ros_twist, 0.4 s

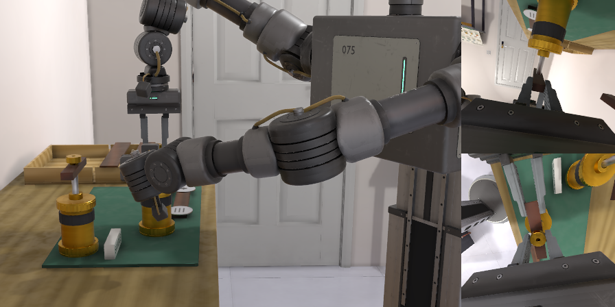R 419 -346 204, 0 0 -100, 89 -46 0, 29. L 447 -299 182, -51 -85 -12, 86 -51 0, 22. Base. Camera 1001 803 483, -55 -81 -23, -83 56 0

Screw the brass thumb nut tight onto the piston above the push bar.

right_twist: {linear: {x: 0.001, y: -0.002, z: 0.000}, angular: {x: 0.00, y: -0.01, z: -2.04}}
right_gripper: {position: 0.023}
left_twist: {linear: {x: 0.000, y: 0.000, z: 0.000}, angular: {x: 0.00, y: 0.00, z: 0.00}}
left_gripper: {position: 0.010}
cmd_vel: {linear: {x: 0.000, y: 0.000}, angular: {z: 0.000}}
